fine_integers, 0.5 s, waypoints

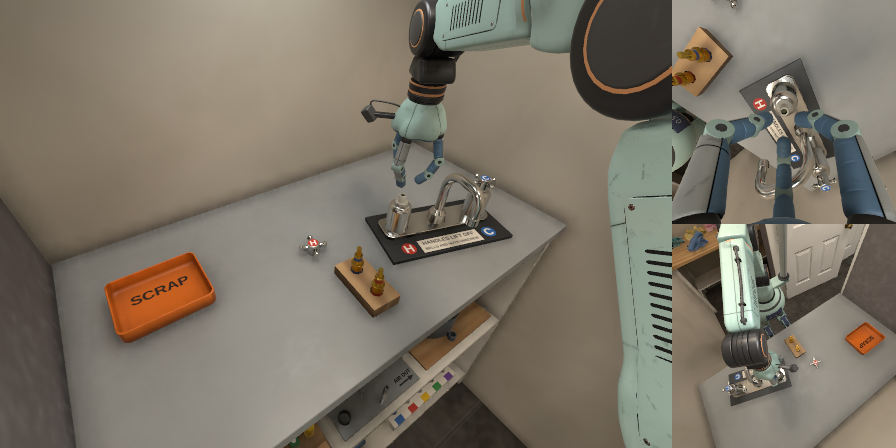R 479 -221 151, 0 1 -100, 27 -96 0, 29, tips 0 -23 147, 20 11 146, -20 11 147. Base. Camera 122 237 490, 60 -48 -64, -59 -80 5
47853,-22118,15081,-31062,-4354,-12,2938,0,-2311,14676,1950,1125,14647,-1955,1102,14663,0,0,0

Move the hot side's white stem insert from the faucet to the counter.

47940,-22035,12688,-31141,-4409,50,2966,0,-2358,14682,1995,1151,14662,-2031,1141,14682,0,-4,0
